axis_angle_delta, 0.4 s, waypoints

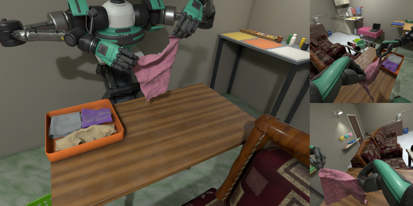R 502 -91 280, 0 86 -50, 99 5 9, 0, tips 15 43 122, 21 55 125, 4 56 124, -12 53 122, -28 54 109. L 493 94 352, -27 -40 -88, -84 54 1, 0, tips 15 -43 125, 21 -51 126, 4 -50 127, -13 -47 122, -28 -48 109. Base. Camera 1140 -333 541, -73 38 -56, 46 89 1

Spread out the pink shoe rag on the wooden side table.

right position: -0.2 -1.6 1.4; rotation: -0.92 0.24 -0.30 6.2; thumb: 0.1 0.5 -0.2; index: 0.0 -0.5 -0.1; middle: 0.0 -0.1 0.0; ring: 0.0 0.1 0.0; little: 0.0 0.1 0.0
left position: 0.1 -0.1 -1.5; rotation: -0.38 0.20 0.90 14.7; thumb: 0.2 -1.5 -0.5; index: -0.1 1.0 -0.4; middle: 0.1 0.5 -0.3; ring: 0.0 0.0 0.0; little: 0.0 -0.1 0.0
base: 0.0 0.0 0.0
